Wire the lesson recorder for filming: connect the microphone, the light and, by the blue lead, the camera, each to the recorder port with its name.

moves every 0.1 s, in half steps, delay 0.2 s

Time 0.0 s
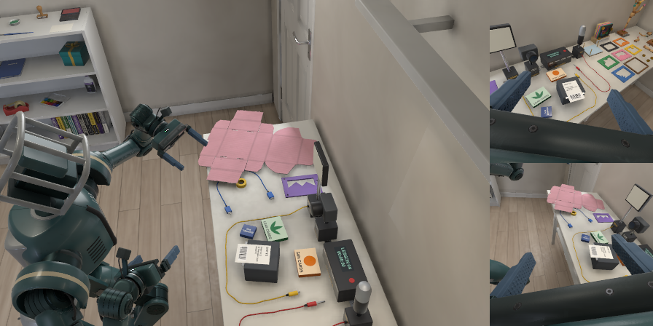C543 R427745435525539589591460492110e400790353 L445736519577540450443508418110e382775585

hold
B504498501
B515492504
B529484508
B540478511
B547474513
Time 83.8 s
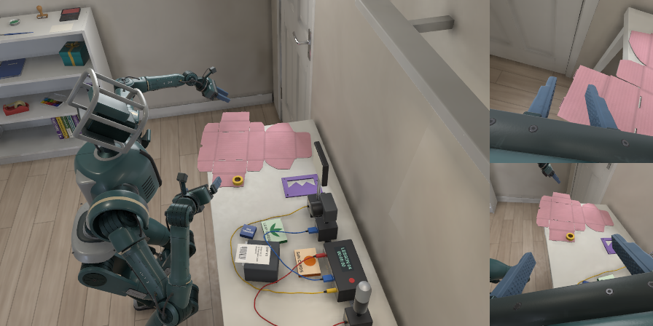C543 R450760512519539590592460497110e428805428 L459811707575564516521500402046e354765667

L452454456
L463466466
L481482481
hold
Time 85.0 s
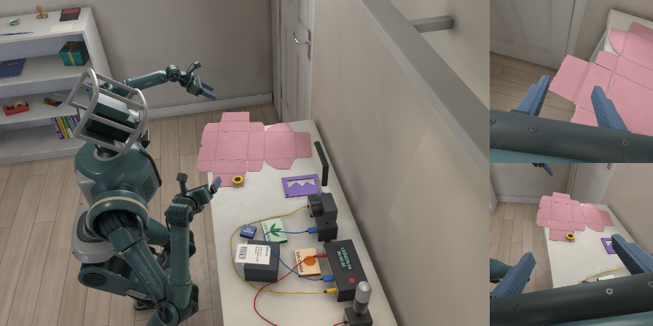C543 R450760512519539590592460497110e428805428 L446798696575564516521500402060e336768660

hold
hold
hold
hold
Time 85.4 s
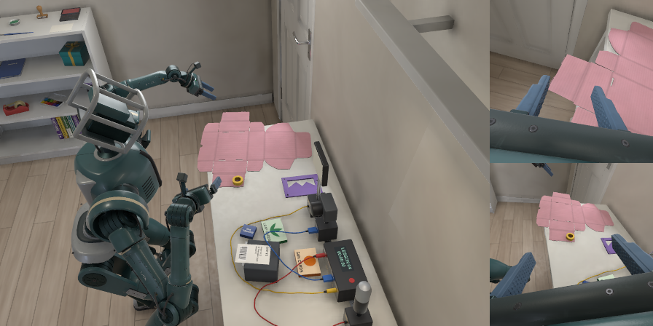C543 R450760512519539590592460497110e428805428 L446798696575564516521500402060e336769660

hold
hold
hold
hold
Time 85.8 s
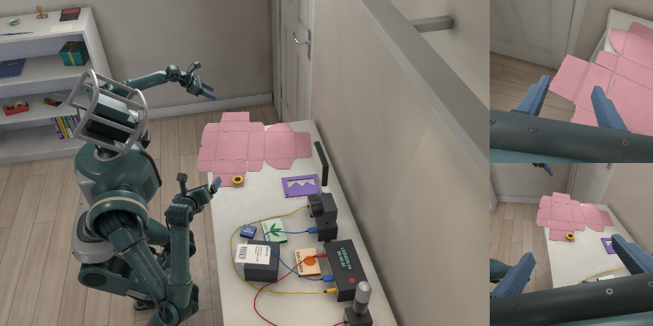C543 R450760512520539590592460497110e428805428 L446798696575564516521500402060e336769660

hold
hold
hold
hold
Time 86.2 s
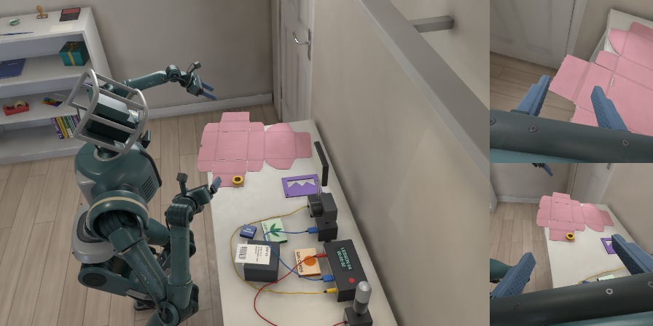C543 R450760512520539590592460497110e428805428 L446798696575564516521500402060e336769660

done
